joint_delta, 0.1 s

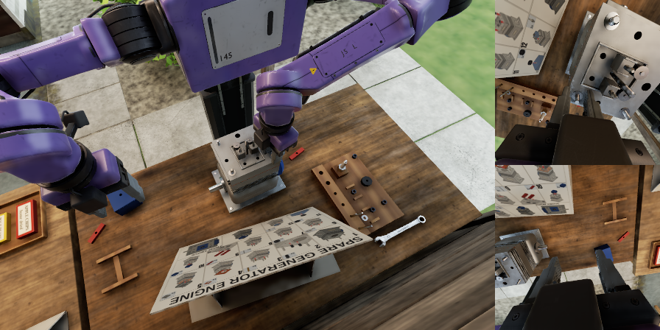R joints 133 87 68 119 -27 -136 85, 390 -383 1125, 0 0 -100, -1 -100 0, 60. L joints 109 11 75 107 -48 -89 37, 371 -50 1013, 0 0 -100, -98 -18 0, 25. Torso joints 796. Base. Camera 627 -217 1539, -43 16 -89, 43 90 -4

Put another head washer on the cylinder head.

L503500502499505498500506
